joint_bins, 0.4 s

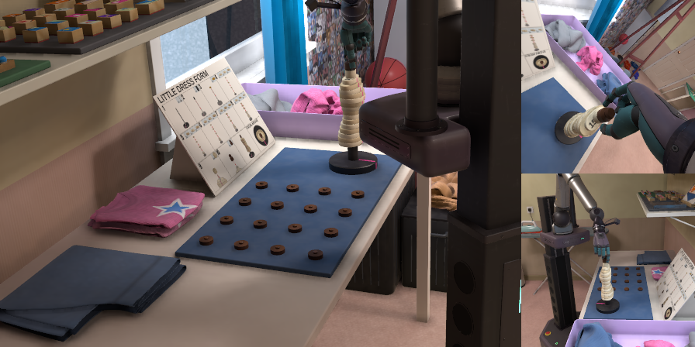R joints 10 29 11 107 114 -24 -95, 580 -52 300, 0 0 -100, 86 -50 0, 20, tips 8 22 125, 23 69 126, 7 45 73, -10 41 65, -22 40 58. Torso joints 792. Base. Camera -1131 863 783, 87 -33 -37, -38 -92 -7

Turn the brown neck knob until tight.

128 128 128 128 128 128 128 2 128 137 128 128 119 127 128 128 128 128 128 128 128 128 128 128 128 128 128
